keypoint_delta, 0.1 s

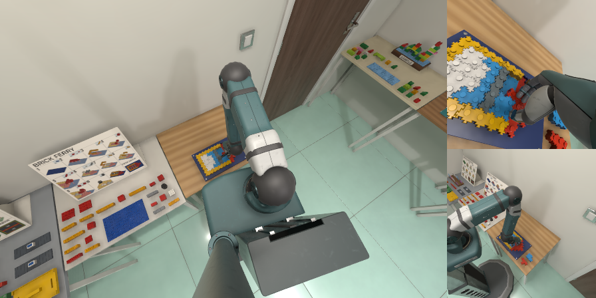R 25 952 408, 5 98 -18, -28 19 94, 29, tips 15 23 124, 21 68 125, 4 66 123. Base. Camera 994, 0 91 42, 100 0 0

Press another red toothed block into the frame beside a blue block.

R500502500508494478496504517t500492500i500515501m500521504 B500500500
